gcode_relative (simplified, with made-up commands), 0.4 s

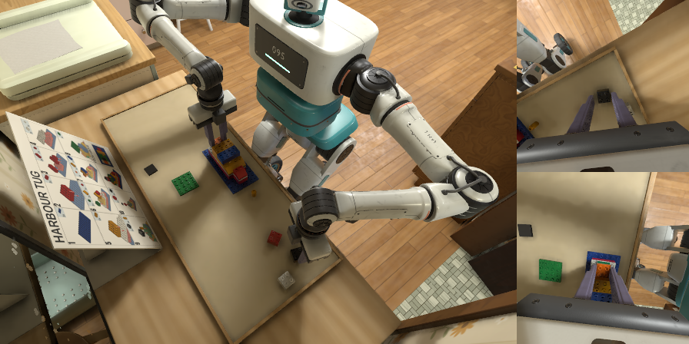R 346 -34 75, -1 0 -100, -100 8 1, 31. L 383 380 55, 0 0 -100, 39 92 0, 42. Base. Camera 638 489 816, -36 -40 -84, -77 64 2

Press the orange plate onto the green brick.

T1 G91 G1 X0.1 Y0.1 Z2.8 A0.0 B0.0 C0.0 S0.5
T2 G91 G1 X0.9 Y-0.4 Z-0.4
